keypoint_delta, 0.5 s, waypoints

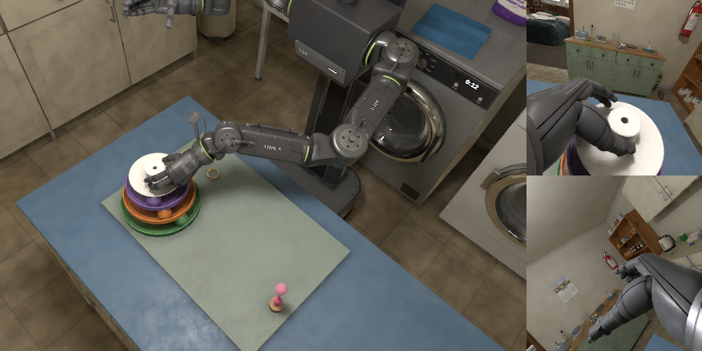R -205 606 852, -33 0 -94, -92 -21 32, 81, tips 13 -10 103, 18 89 104, 3 90 105, -11 90 102, -24 88 86. L -189 906 644, -72 63 28, 37 2 93, 65, tips 12 -1 105, 20 -78 106, 5 -78 105, -8 -34 55, -18 -32 50. Base. Camera 1076, 7 81 58, 100 -8 0

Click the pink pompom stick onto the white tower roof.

R501500500500499499500499499 L615510470475490485495488469t500502500i500499500m500499500r500500500l500500500 B500500500
